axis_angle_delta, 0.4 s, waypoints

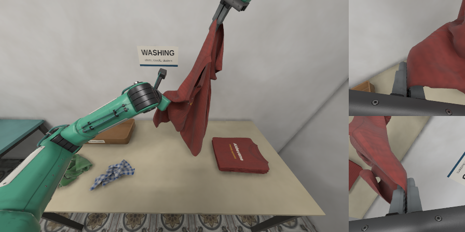R 669 -142 1602, 37 29 -88, 56 68 47, 3. L 626 55 1340, 86 -17 -47, -41 -79 -46, 3. Base. Head 0 38. Camera 143 0 1609, 79 0 -62, 0 -100 0

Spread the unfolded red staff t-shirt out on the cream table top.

right position: 0.3 -3.8 -0.9; rotation: 0.11 -0.10 -0.99 14.0; gripper: 0.0
left position: 1.6 3.3 5.5; rotation: 0.92 0.11 -0.37 14.2; gripper: 0.1
base: 0.0 0.0 0.0
head: 0.0 -0.1
